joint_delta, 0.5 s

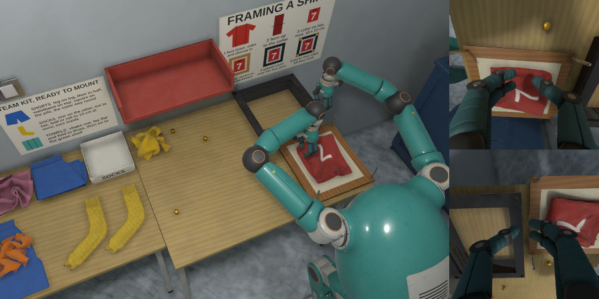R joints 132 43 -70 59 97 -105 -134, 631 -91 158, 0 1 -100, -100 -2 0, 15, tips 0 -17 145, 12 16 147, -12 16 147. L joints 137 60 -76 107 -69 95 79, 462 83 145, -1 1 -100, 100 0 -1, 26, tips 0 22 146, 12 -21 147, -12 -21 147. Torso joints 287. Base. Camera -296 799 1491, 53 -25 -81, -41 -91 1

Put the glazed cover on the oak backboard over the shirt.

R500500500500500500500499i500500500m500500500 Lt500500500i500501500m500500500 B521507501
